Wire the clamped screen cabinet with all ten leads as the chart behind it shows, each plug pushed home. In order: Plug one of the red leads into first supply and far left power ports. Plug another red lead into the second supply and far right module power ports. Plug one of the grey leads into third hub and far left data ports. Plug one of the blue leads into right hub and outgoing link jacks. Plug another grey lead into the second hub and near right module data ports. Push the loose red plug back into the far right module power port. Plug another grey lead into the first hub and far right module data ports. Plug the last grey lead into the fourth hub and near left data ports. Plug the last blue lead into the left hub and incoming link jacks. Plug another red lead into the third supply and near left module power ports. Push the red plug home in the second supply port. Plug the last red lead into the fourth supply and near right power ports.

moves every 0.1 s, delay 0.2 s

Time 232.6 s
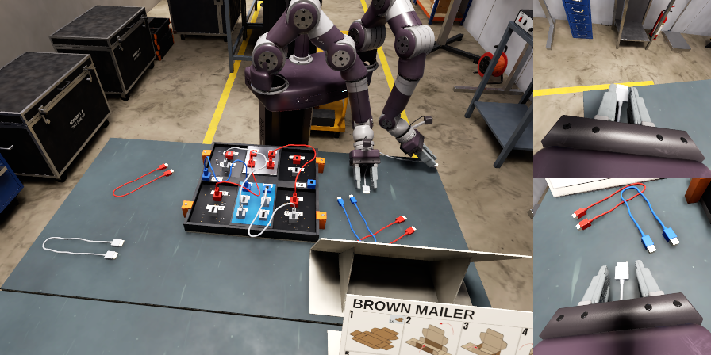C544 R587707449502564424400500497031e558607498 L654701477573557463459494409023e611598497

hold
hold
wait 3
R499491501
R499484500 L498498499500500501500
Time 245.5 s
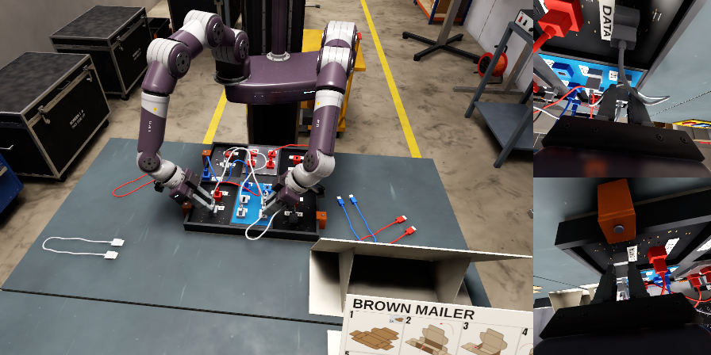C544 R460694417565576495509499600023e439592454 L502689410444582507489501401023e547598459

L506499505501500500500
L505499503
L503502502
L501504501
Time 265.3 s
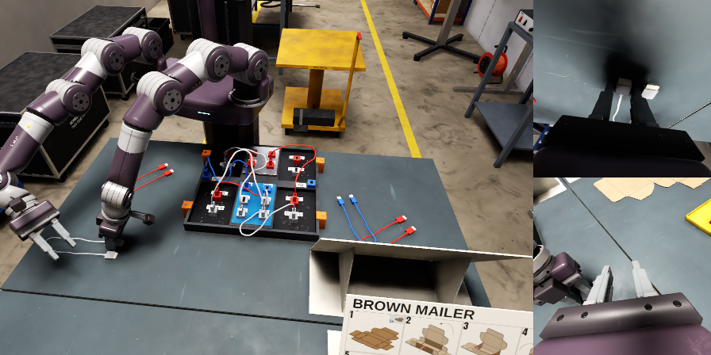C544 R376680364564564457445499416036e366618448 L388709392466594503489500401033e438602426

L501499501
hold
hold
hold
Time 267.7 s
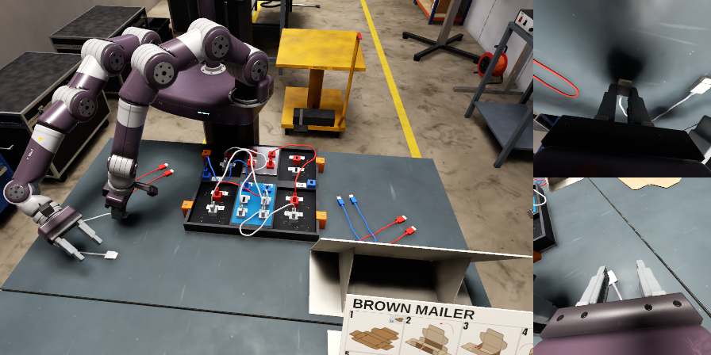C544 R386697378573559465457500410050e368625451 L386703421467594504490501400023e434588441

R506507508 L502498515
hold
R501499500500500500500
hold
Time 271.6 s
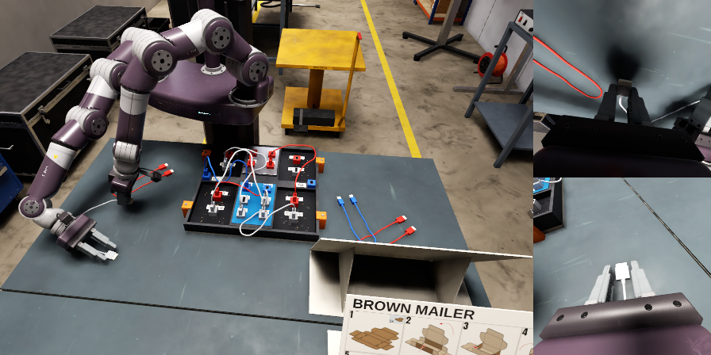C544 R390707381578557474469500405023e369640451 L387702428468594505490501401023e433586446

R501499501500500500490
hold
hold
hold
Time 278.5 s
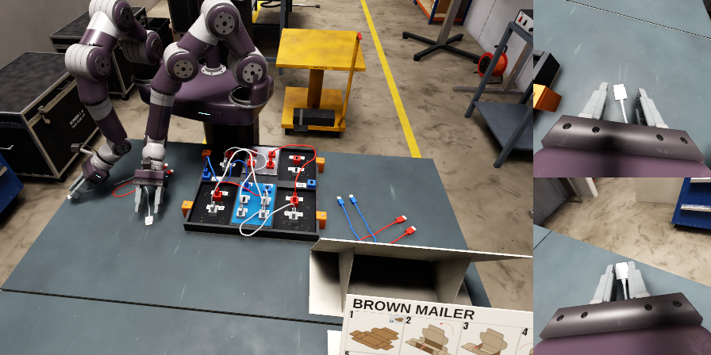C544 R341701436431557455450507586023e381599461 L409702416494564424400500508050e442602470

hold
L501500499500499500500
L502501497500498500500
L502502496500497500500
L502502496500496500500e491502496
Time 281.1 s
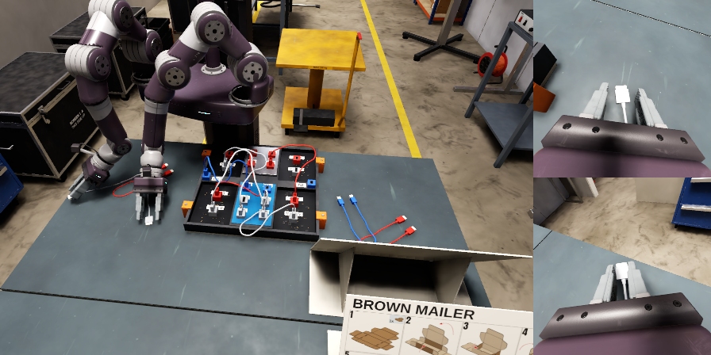C544 R341701436431557455450507586023e381599461 L410707413499564423400500501023e436606467

hold
hold
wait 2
L502492500
R502498499500500499500 L502484499
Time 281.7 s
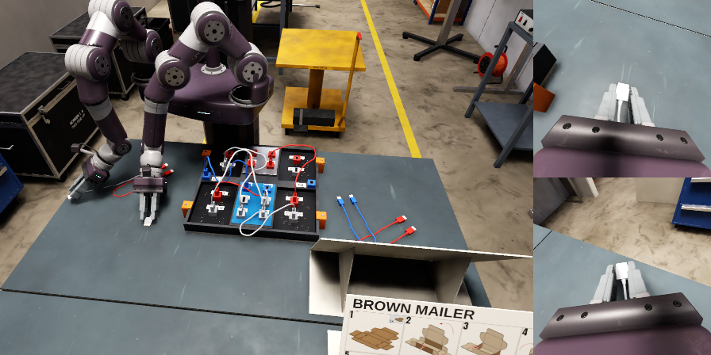C544 R341701436431557455450507586023e381599461 L409707413500564423400500501023e436606467

R507492493500498493500 L501478490501500501500
R513483484500495487500 L500475479501500503500
R520473479502491483500 L500468470500501504500
R524464476504487481500 L500461465499502505500
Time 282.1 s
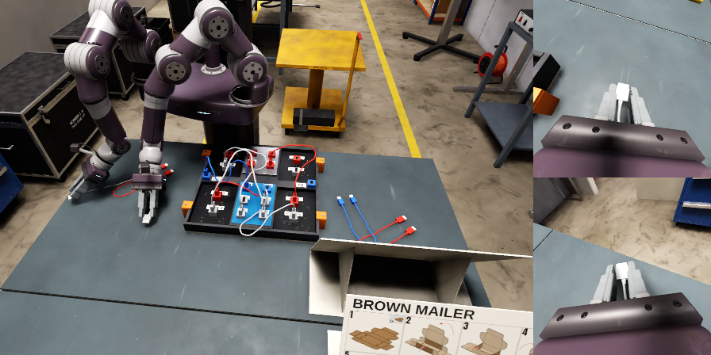C544 R343699434436562454449511585023e381592463 L409700410498565424400499501023e439599465

R527457478505484484500 L499455463498503506500
R527454481506483488500 L498453465498504505500
R527451483507482491500 L499451467497505505500
R526452486508482493500 L502451469498505505500
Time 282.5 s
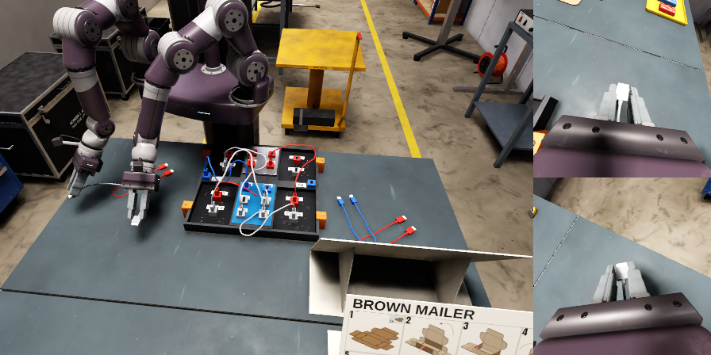C544 R353684424462576448437519575023e382570471 L408684395490564424401491505023e447587459

R527457493509485494500 L508451470498505504500
R530463499511487494500 L513452472499506502500
R533469504514490493500 L520453474499507501500
R533475507515494492500 L524455478500507501500
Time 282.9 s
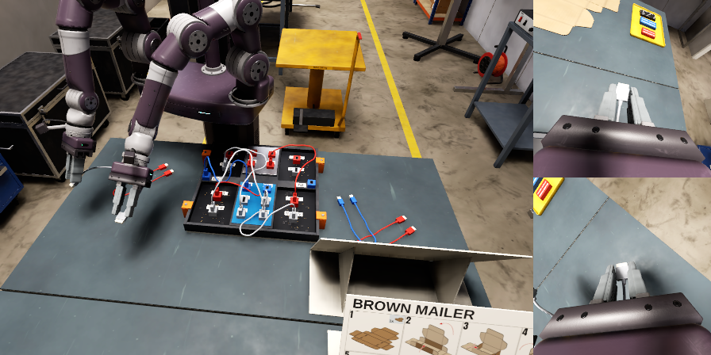C544 R364666419481585452423518561023e387554481 L410663381480561423402485514023e458575457

R530479507513497493500 L525462483500505500500
R523483506510498495500 L521471488500503499500
R513490503506499497500 L512484494
R505496501
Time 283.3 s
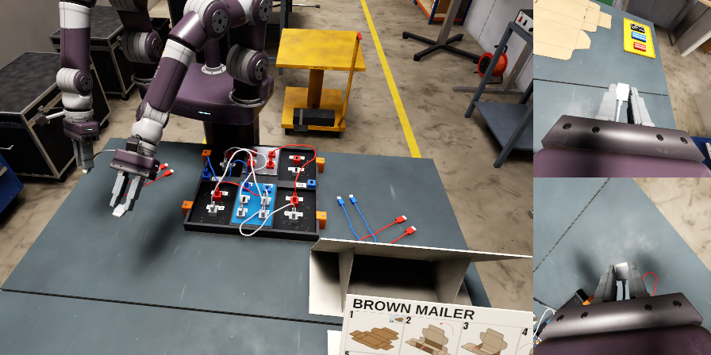C544 R376656421493594467420514558023e391548484 L419646373472561426404484523023e468566459

hold
hold
hold
hold
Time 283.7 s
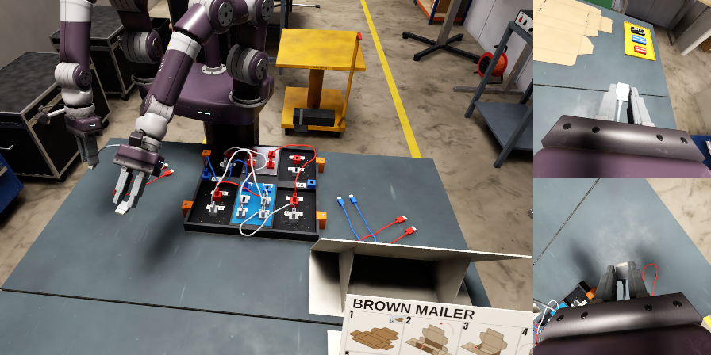C544 R378655422495596471420513558023e391548484 L421644371473561426404485523023e468565459

L501499501 B496501505
B486504518
B472507535
B459509550
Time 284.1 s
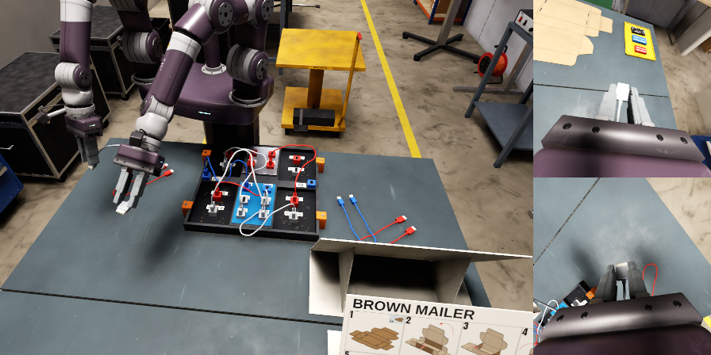C544 R379655421495596471419513557023e394547485 L423644372474561426404485522023e471565462

B451511560
B449512563
B452511558
B461509548
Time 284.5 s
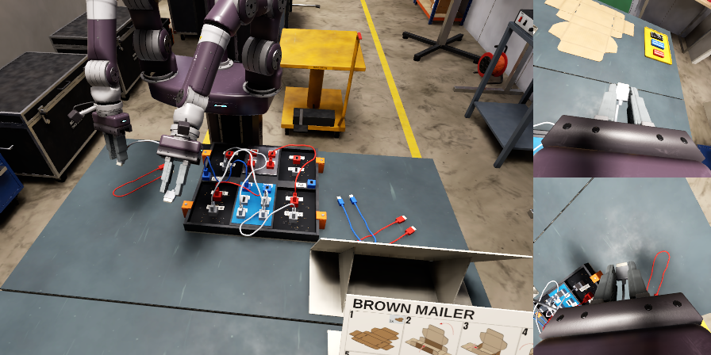C544 R405654429499595470411513544023e410547494 L455643386485561422401485507023e490565483

B475506532
R497501498
L497502496501500500500
hold
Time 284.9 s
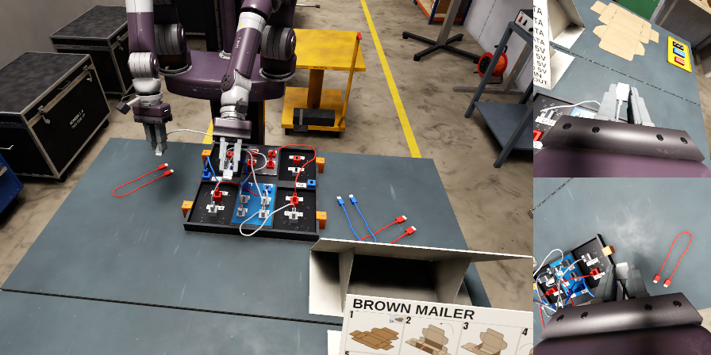C544 R424654437503595470406513533023e419548499 L480643401494561421401484495023e500565497

hold
hold
hold
hold
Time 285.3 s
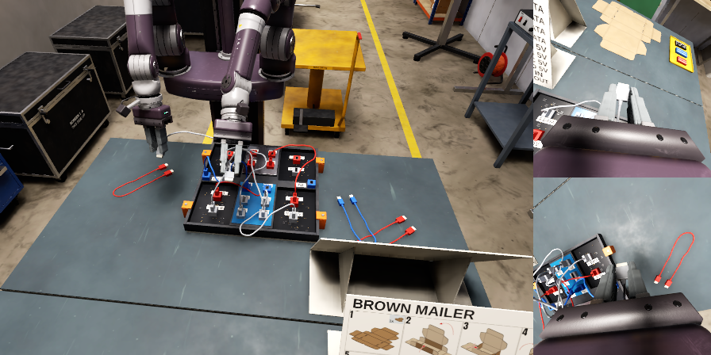C544 R423655435503596471407513533023e418547499 L478644399494562421401484495023e500565497

hold
R502498500501501499500 L502499500
R512491504505505497500 L514497500503501499500
R524483508510509494500 L529495502507503499500
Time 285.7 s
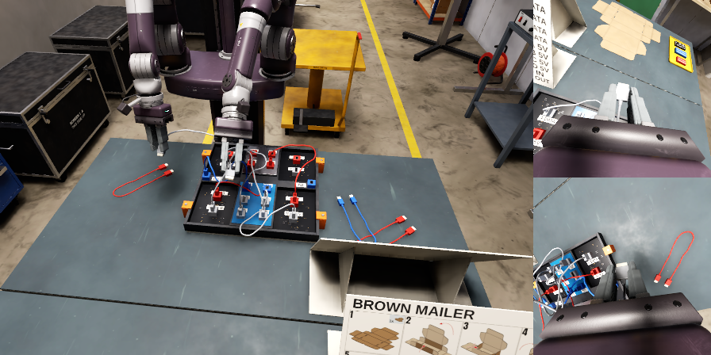C544 R423654435503596471407513533023e419547499 L479644399494561421401484495023e500565497

R536477510514513491500 L543496511511503499500
R543476511516517488500 L552500522514502499500
R545483511517519487500 L554502530515500500500
R543492510517519486500 L553503534514498500500
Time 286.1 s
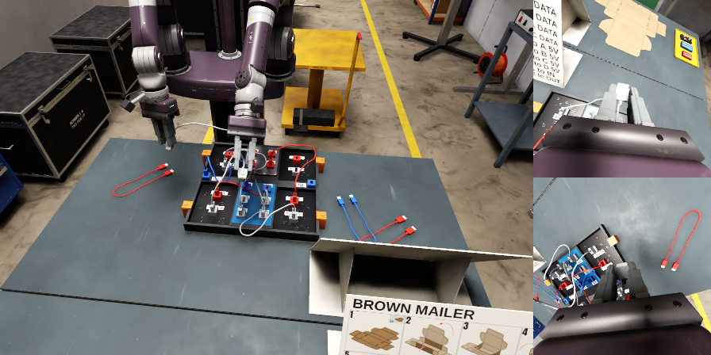C544 R434647438509598484415516550023e422545500 L492643402492570429401486497023e507557497

R542498506515519486500 L552502537514496500500
R541499502513520485500 L551502539513494501500
R541499496511520485500 L550501541513491502500
R542497491509519485500 L549501542514489502500
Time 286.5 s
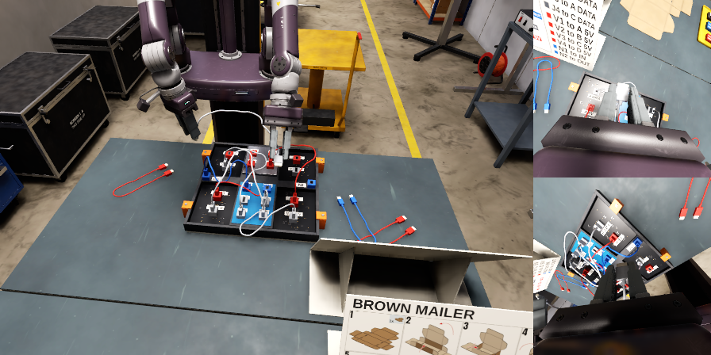C544 R452644441525597502436515575023e426548494 L514643416493583444401485491023e514546500

R542496486507518484500 L547505545515486504500
R540495482505517484500 L542510547516482507500
R534499482505515486500 L530517548519479510500
R526506483504513489500 L517525546521478513500
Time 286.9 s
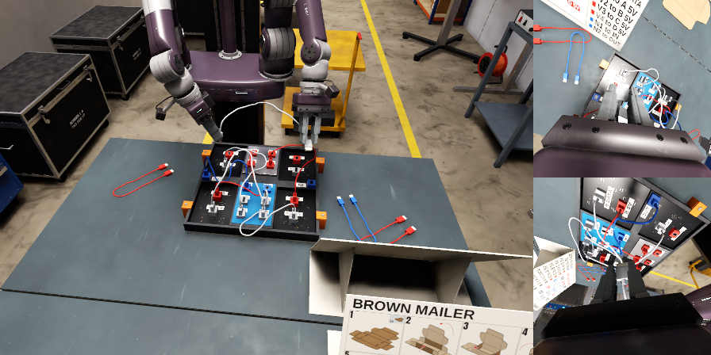C544 R470644436546589504462515591023e429553488 L535644434495592460406482471023e521539502

R515519487505512492500 L503532542522479516500
R507529491506511495500 L494534536521480517500
R502537495507510497500 L491533529520479518500
R501541497507510498500 L491531521518477518500
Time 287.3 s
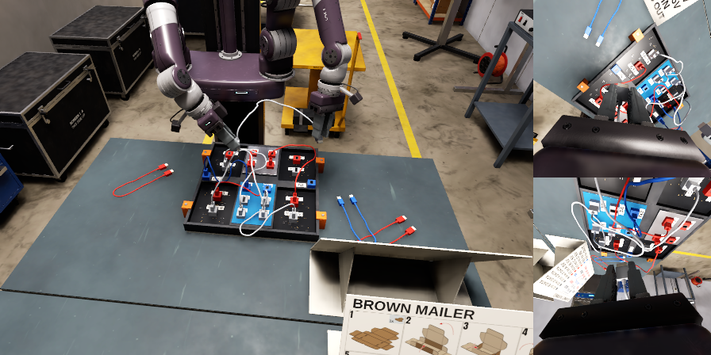C544 R480649430558582501482511598023e431560481 L540655452483598486424478438023e530543496

R502543498506509499500 L493531512515476517500
R504542497504508500500 L494534506514475516500
R504542495503509501500 L490539505515476517500
R503542493501509501500 L485542507515477517500
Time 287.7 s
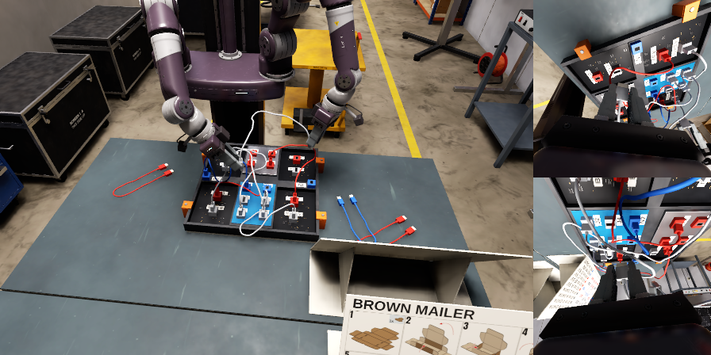C544 R481667428559580502495502600023e433572473 L537669460460592501456482412023e543556484

R501535494500507501500 L483537509513482514500
R499526496500506501500 L482528510510488510500
R498514498499504501500 L487517508506493506500
R498506499 L493508505503496503500
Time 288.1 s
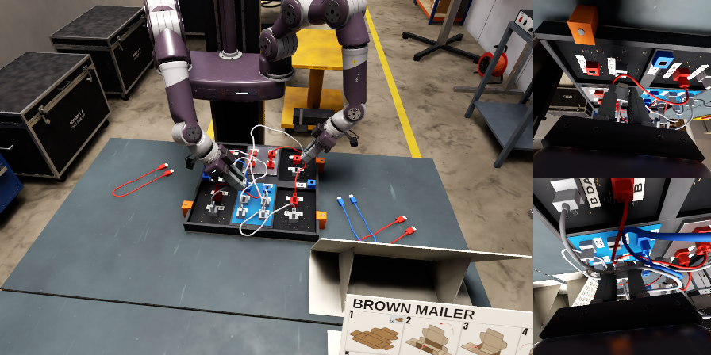C544 R483683425558581498505499600023e436583469 L531685462439579505487496401023e553574476

R499502501
hold
hold
hold
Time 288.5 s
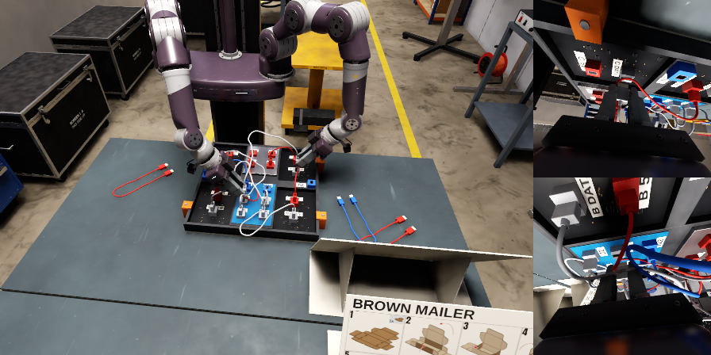C544 R482686425557582496508500600023e436584469 L529689464436577505492500400023e554577475

hold
hold
hold
R498499501 L498499501
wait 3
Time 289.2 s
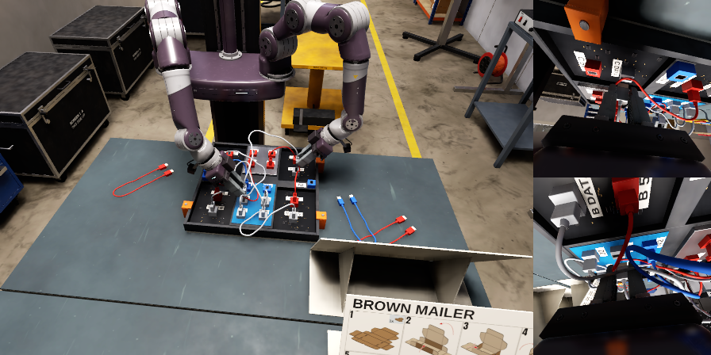C544 R482686425557582496508500600023e436584469 L528689464436577505492500400023e554576475

R499501500500501500500 L499499500
R498503499 L498501499500501500500
R497504499500501501500 L498502498501502501500
R497504498500501501500 L498503497
R498504498 L498502497500501501500
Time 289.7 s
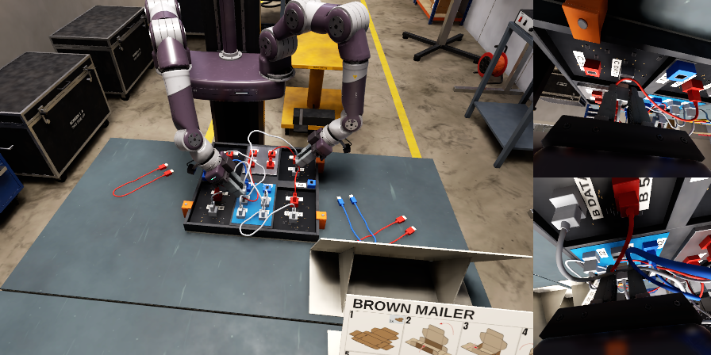C544 R482687424557582495508500600023e436585469 L528689463436576506491500400023e554578474

R498504499500501500500 L498503499500501500500
R498504501 L499503500
R499504501 L499503501
R499504501 L499503501
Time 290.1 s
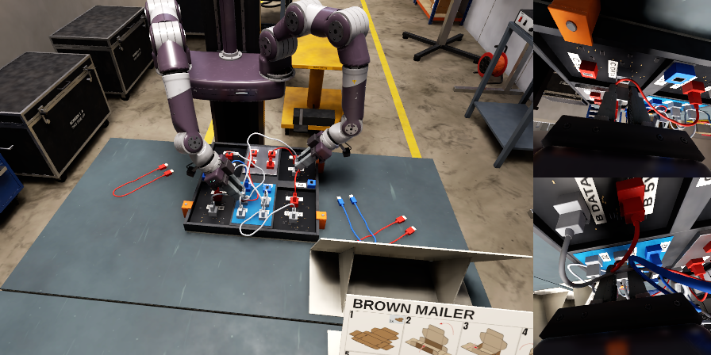C544 R481689424556582495510500600023e436587468 L528691462435576508489501401023e554580473

R499503501 L500503501
R499504501 L500503501
R499505501 L499503501
hold
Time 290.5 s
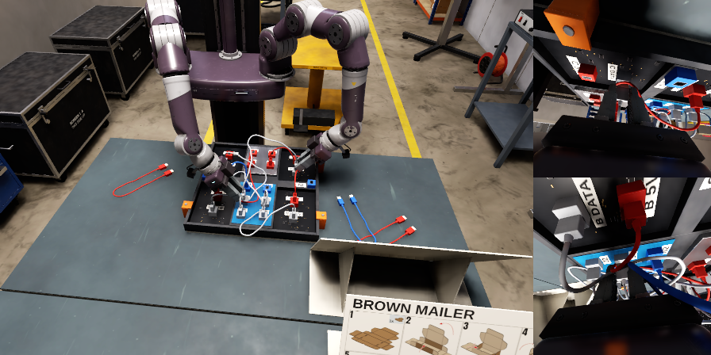C544 R481690424557582495510500600023e436588468 L528692462435576508489501401023e554581472

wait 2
R499504501
hold
R499503500
R499502501
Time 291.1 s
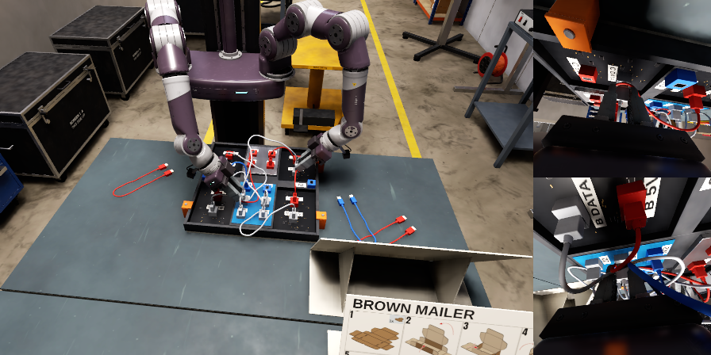C544 R481690424557582494510500600023e436588468 L528692462435575508489501401023e555581472

R498502501
R498502502
R499502502
R500502502
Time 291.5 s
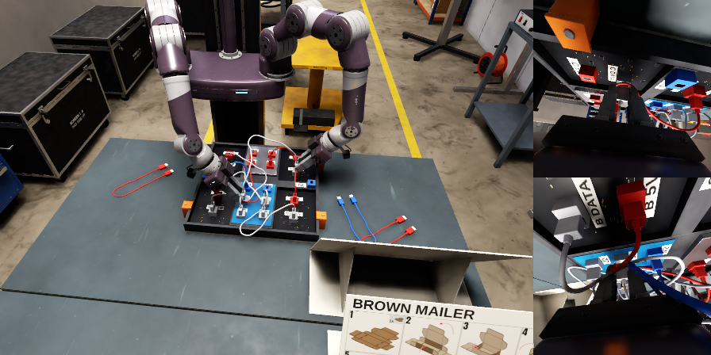C544 R481690424557582494510500600023e436588468 L528692462435575508489501401023e555581472

R499502501
R498502501
R498502500501501501500
hold
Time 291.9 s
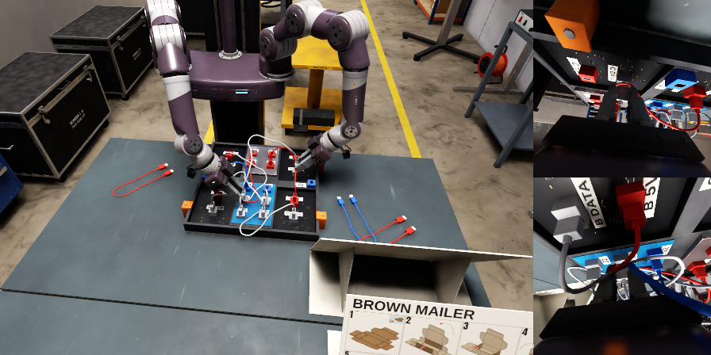C544 R481690424557582495510500600023e436588468 L528692462435575508489501401023e554581472

R499502501
hold
R499503499
hold
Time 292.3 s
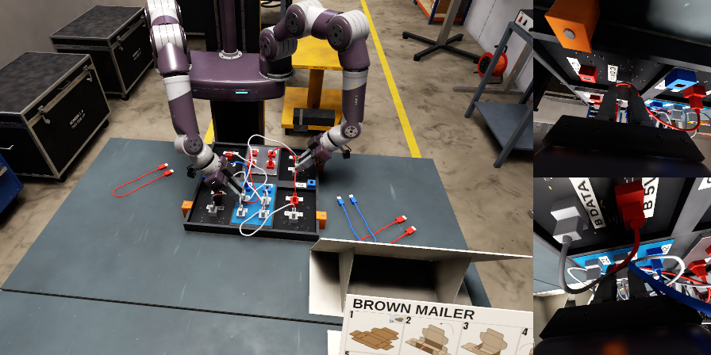C544 R481690424556582495511499599023e436588468 L528692462435576508489501401023e554581472

R499502499
R499502498
R498502497
R497502497
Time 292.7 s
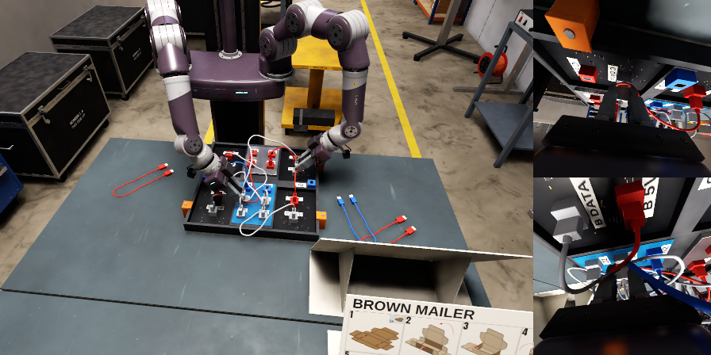C544 R481690424556582495510499599023e436588467 L528692462435576508489501401023e554581472

R497502498
R496502498
hold
R495502498
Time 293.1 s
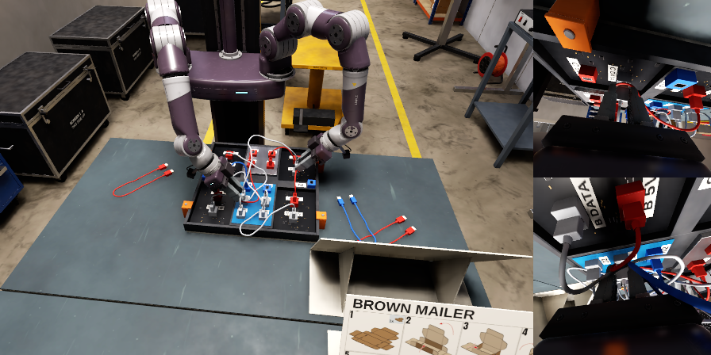C544 R481690424557582496510498599023e436588467 L528692462435575507490501401023e554581472

R495502499
R495502500
R496502501499500502500
R498502502
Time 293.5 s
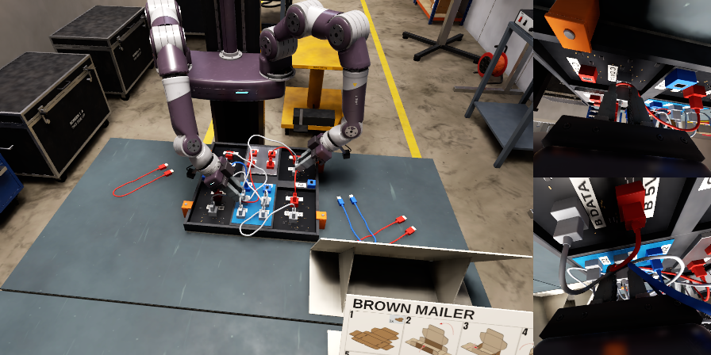C544 R481690424557582495510499599023e435588467 L528692462435575508489501401023e554581472

R499502503500499502500
R500503503
R501503503
R501502502
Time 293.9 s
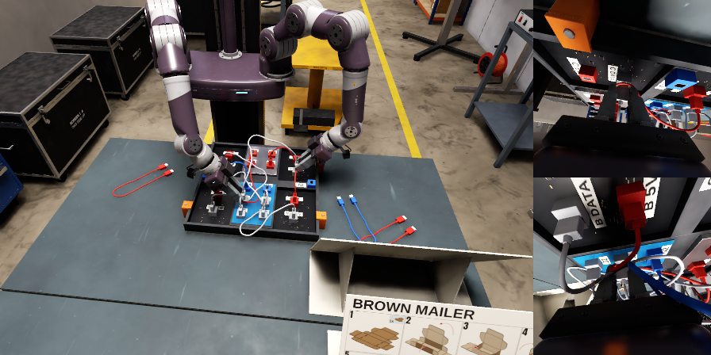C544 R481691424556582495509500600023e436588468 L528692462435576508489501401023e554581472

R500502503501501500500
R499502502500502500500
hold
R499503502501501500500
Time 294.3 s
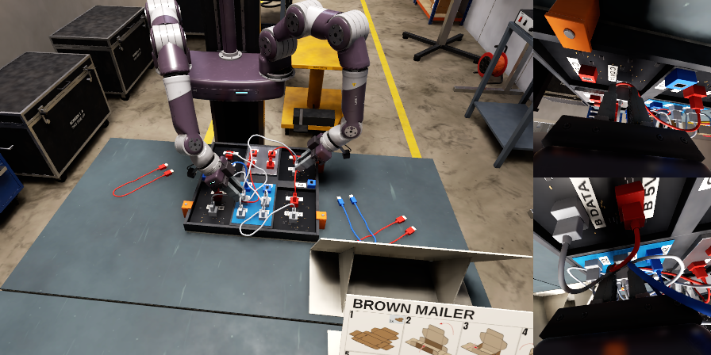C544 R481691424556582494511500599023e436588468 L528692462435576508489501401023e554581472

R499503502501502500500
hold
hold
R500502502
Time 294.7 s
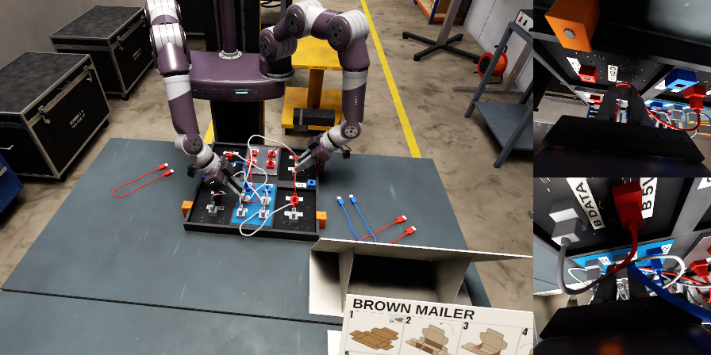C544 R481691424557582493513500599023e436588468 L528692462435576508489501401023e554581472

R501503502
R501503503
R502503503
R503503502
R504503502
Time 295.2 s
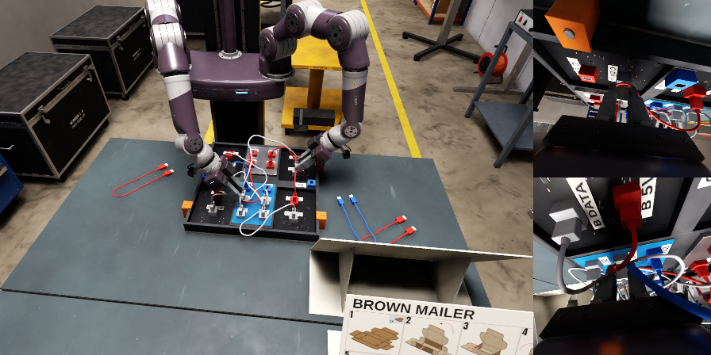C544 R481691424556582493513500599023e436588468 L528692462435576508489501401023e554581472

R505503502
R506503501
R505503500
R503503500500501500500
